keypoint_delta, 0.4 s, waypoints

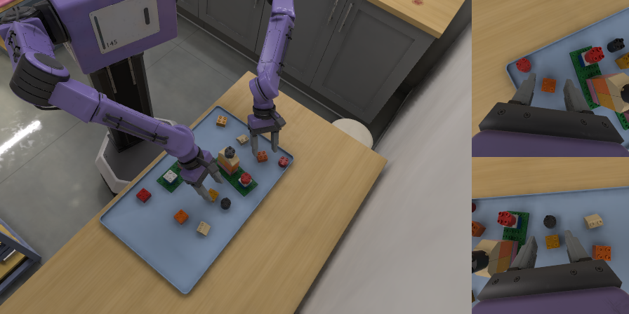R 27 960 424, 46 85 -25, -49 1 -87, 56. L 190 964 570, 14 86 -49, -96 0 -28, 56. Base. Camera 1030, 9 87 48, 99 -10 0

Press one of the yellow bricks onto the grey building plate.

R500504499501500499501499498 L500500500 B500500500
